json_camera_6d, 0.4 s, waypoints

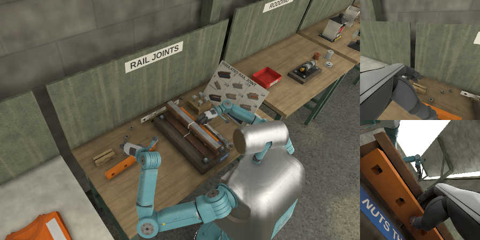R 111 28 1620, -75 61 27, -44 -15 -89, 27, tips 15 24 124, 24 67 125, 7 66 125. L -211 124 1255, 5 -3 100, 99 16 -5, 83, tips 15 3 125, 24 -95 126, 6 -96 125. Base. Camera 1329, 8 -67 -74
{"right": {"position": [0.111, 0.028, 1.620], "rotation": [0.496, 0.782, -0.376, -0.438, -0.148, -0.886], "gripper": 0.027, "thumb": [0.015, 0.024, 0.124], "index": [0.024, 0.067, 0.125], "middle": [0.007, 0.066, 0.125]}, "left": {"position": [-0.211, 0.124, 1.255], "rotation": [0.161, -0.986, -0.042, 0.986, 0.163, -0.045], "gripper": 0.083, "thumb": [0.015, 0.003, 0.125], "index": [0.024, -0.095, 0.126], "middle": [0.006, -0.096, 0.125]}, "base": [0.000, 0.000, 0.000]}

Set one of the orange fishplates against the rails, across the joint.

{"right": {"position": [0.111, 0.026, 1.616], "rotation": [0.494, 0.782, -0.379, -0.434, -0.157, -0.887], "gripper": 0.046, "thumb": [0.016, 0.014, 0.125], "index": [0.024, 0.079, 0.125], "middle": [0.005, 0.084, 0.125]}, "left": {"position": [-0.211, 0.124, 1.255], "rotation": [0.161, -0.986, -0.042, 0.986, 0.163, -0.045], "gripper": 0.083, "thumb": [0.015, 0.002, 0.124], "index": [0.024, -0.095, 0.126], "middle": [0.006, -0.096, 0.125]}, "base": [0.000, 0.000, 0.000]}
